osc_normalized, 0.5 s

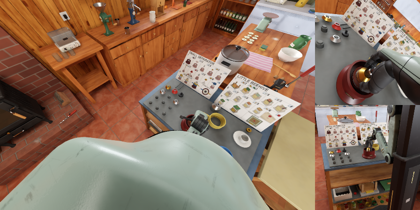R 493 -51 112, 0 -1 -100, 99 -12 0, 51, tips 20 21 149, 31 91 150, 8 90 150, -14 52 67. Base. Camera 89 34 852, 45 26 -85, 50 -87 0

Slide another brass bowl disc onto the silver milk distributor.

[0.000, 0.000, 0.000, 0.000, 0.000, 0.000, -0.16, -0.001, -0.083, 0.004, 0.002, 0.069, 0.001, 0.000, 0.076, 0.004, 0.000, -0.016, 0.031, 0.000, 0.000, 0.000]
